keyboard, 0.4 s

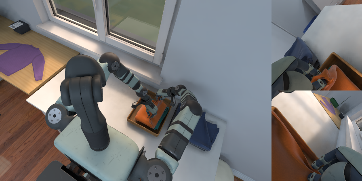R 228 907 609, -2 100 4, -86 -4 50, 1, tips 12 37 103, 19 51 107, -1 50 106, -11 41 103. L 152 902 480, -5 100 3, -87 -6 50, 0, tips 17 -40 102, 18 -53 107, 0 -46 105, -11 -42 102. Base. Camera 1028, 5 80 60, 100 -7 0

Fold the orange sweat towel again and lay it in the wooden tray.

R> a22 f24 w13 i1 j2 x1 L> a24 f25 w13 i1 j2
